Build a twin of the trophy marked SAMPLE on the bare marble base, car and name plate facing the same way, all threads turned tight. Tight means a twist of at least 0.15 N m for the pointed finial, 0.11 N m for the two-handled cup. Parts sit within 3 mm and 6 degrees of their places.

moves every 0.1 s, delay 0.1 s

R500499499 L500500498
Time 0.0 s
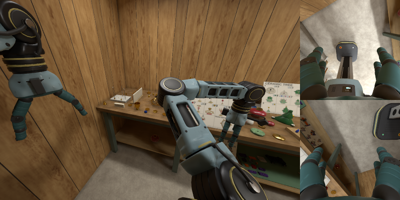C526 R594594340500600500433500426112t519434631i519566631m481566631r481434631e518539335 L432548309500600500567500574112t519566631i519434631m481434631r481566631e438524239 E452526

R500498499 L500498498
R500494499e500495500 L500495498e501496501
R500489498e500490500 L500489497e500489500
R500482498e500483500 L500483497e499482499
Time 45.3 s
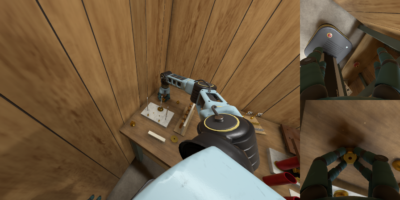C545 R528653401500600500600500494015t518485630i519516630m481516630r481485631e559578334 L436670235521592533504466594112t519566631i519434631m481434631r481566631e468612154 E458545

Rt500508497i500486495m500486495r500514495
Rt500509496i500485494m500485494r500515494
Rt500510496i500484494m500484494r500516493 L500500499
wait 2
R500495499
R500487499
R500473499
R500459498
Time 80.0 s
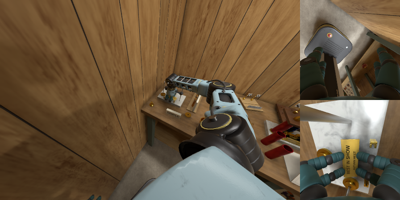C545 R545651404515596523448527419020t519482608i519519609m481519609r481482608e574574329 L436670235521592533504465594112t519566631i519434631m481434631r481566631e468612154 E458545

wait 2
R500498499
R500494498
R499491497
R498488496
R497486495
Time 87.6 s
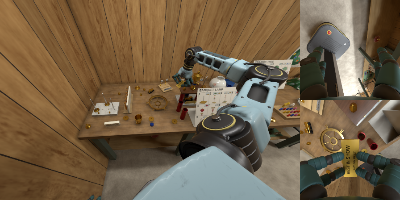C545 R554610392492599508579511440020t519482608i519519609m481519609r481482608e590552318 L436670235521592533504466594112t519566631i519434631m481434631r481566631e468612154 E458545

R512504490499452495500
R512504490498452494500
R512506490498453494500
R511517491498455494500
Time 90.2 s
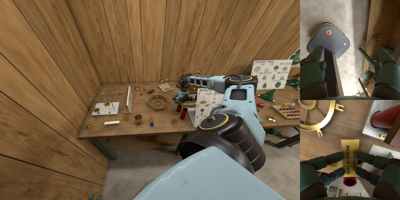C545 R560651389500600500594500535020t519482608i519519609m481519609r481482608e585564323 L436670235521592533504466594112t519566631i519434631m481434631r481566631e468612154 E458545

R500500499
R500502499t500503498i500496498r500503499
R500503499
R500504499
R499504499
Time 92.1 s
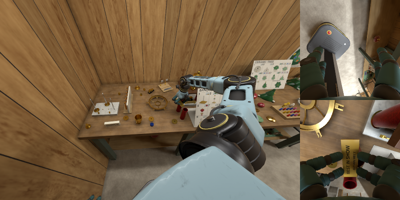C545 R560652389500600500594500535026t519479609i519521609m481521609r481479608e584565324 L436670235521592533504466594112t519566631i519434631m481434631r481566631e468612154 E458545

hold
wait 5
R500496499
R500493499
R499488499
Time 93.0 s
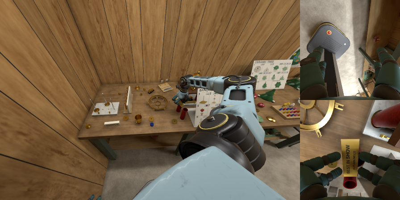C545 R560652389500600500594500535031t519476609i519524609m481524609r481476609e584564324 L436670235521592533504466594112t519566631i519434631m481434631r481566631e468612154 E458545

R498486498
R495482497
R489478495
R485477493
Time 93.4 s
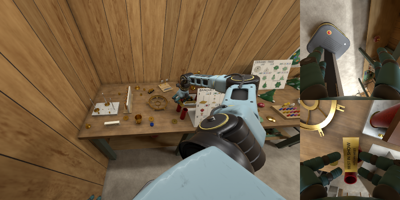C545 R560648388500600500594500535031t519476609i519524609m481524609r481476609e585562323 L436670235521592533504466594112t519566631i519434631m481434631r481566631e468612154 E458545

R484480493
R488486495
hold
R497497498
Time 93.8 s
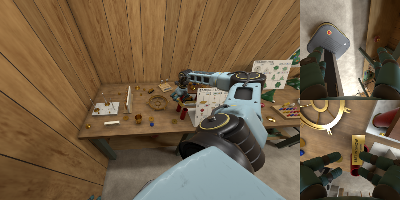C545 R555642387500600500594500535031t519476609i519524609m481524609r481476609e587560322 L436670235521592533504466594112t519566631i519434631m481434631r481566631e468612154 E458545

hold
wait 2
Rt500498503i500502503m500502503r500498503
Rt500489513i500511513m500511513r500489513
Rt500476520i500526521m500526521r500474521
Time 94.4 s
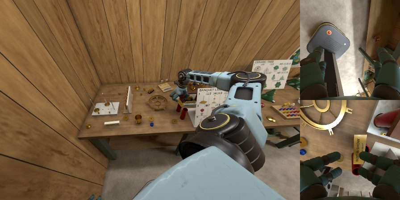C545 R554641386500600500594500535034t519475611i519525611m481525610r481475610e587560322 L436670235521592533504466594112t519566631i519434631m481434631r481566631e468612154 E458545

R500499499t500465518i500534519m500534519r500466519
Rt500470509i500530510m500530510r500470510
Rt500483502i500517503m500517503r500483503
Rt500494500i500510500m500510500r500490500
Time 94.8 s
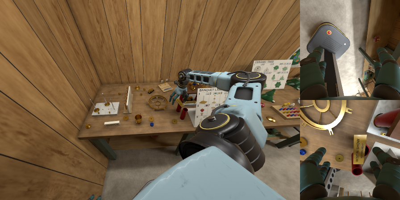C545 R554641386500600500594500535106t519437631i519560631m481560631r481440631e587560322 L436670235521592533504466594112t519566631i519434631m481434631r481566631e468612154 E458545

Rt500498500
hold
R499499499500500499500t500512500i500488500m500488500r500512500
R498499498501500497500i500488500m500488500r500512500
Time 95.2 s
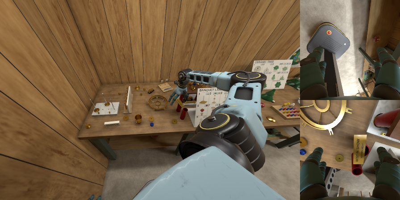C545 R554641386500600500594500535112t519434631i519566631m481566631r481434631e587560322 L436670235521592533504466594112t519566631i519434631m481434631r481566631e468612154 E458545

R497499498502500494500t500510499i500490499m500489499r500511499
R495500497504500490500t500510499i500491499m500490499r500510499
R493500496505500487500t500511500i500489500m500489500r500512500
R491501496506500485500t500512500i500488500m500488500r500513500
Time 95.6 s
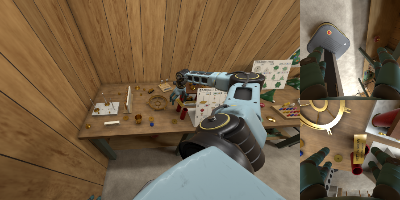C545 R553641386507600502593492535085t519450631i519552631m481551631r481449631e586560322 L436670235520592533504466594112t519566631i519434631m481434631r481566631e468612154 E458545

R490501496506500483500t500512500i500488500m500488500r500513500
R490501496506500483500t500512500i500489500m500488500r500512500
R490500496507500482500t500512500i500489500m500488500r500512500
R490500496507500483500t500512500i500488500m500488500r500512500
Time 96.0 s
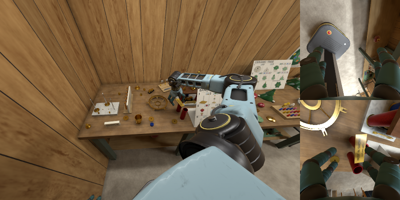C545 R551642385526596509590473534056t519466631i519538631m481537631r481464631e584564324 L436670235520592533504466594112t519566631i519434631m481434631r481566631e468612154 E458545

R490501495507500482500t500512500i500488500m500488500r500512500
R490501495507500482500t500511500i500488500m500488500r500512500
R490501495507500482500t500505500i500489500m500493500r500505500
R489501496507500483500t500503500i500494500m500495500r500505500
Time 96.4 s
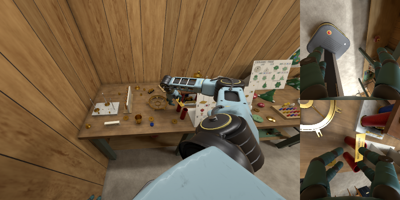C545 R548642384545588516582452531028t519480631i519524631m481523631r481478631e579569327 L436670235520592533504466594112t519566631i519434631m481434631r481566631e468612154 E458545

R490502495506500483500i500498499r500502499
R490502496507500483500t500505499i500494498m500493498r500507498
R492502496507500482500t500501500i500499500m500499500r500501500
R495504497507500482500t500504499i500494499m500494499r500505499
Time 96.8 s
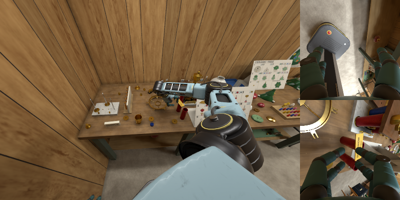C545 R545643384561576522571435527019t519483631i519518630m481518631r481482630e572576329 L436670235520592533504466594112t519566631i519434631m481434631r481566631e468612154 E458545

R499506498507500482500t500498500i500500501m500501501r500499501
R502507499507500482500e478511505
R504507500506499482500e477508506
R504507500507499483500i500501500m500501500e477506506
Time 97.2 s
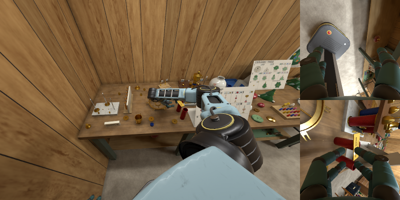C545 R545644383575560527556420521019t519482631i519517631m481518631r481482631e565581331 L436670235520592533504466594112t519566631i519434631m481434631r481566631e468612154 E458545

R504508500507500483500e475508505
R504508500507500483500e474509504
R505508501506500483500e473509503
R505507501506500483500e472510501
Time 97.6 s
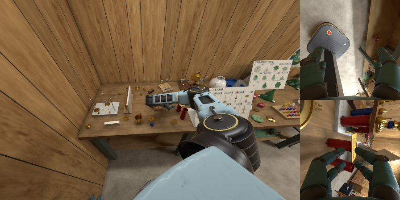C545 R547647384586541531539409515020t519482631i519518631m481518631r481482631e557584333 L436670235520592533504466594112t519566631i519434631m481434631r481566631e468612154 E458545

R505507500506500483500e471510500
R504507500507500484500e471511498
R503506500506499487500e474510498
R502504500504499490500e480507498
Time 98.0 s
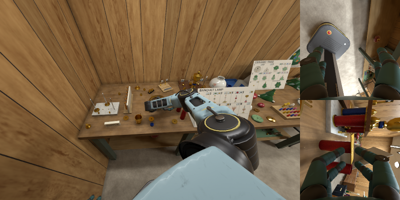C545 R549649385592521533520402508020t519482631i519518631m481518631r481482631e547587333 L436670235520592533504466594112t519566631i519434631m481434631r481566631e468612154 E458545

hold
R500500499501500497500
hold
hold
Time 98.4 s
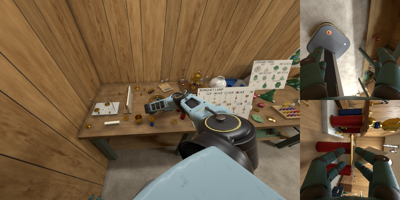C545 R549650385593514534513401505020t519482631i519518631m481518631r481482631e542589332 L436670235521592533504466594112t519566631i519434631m481434631r481566631e468612154 E458545

hold
R506500501
R511500503500500501500
R515500505e506494502
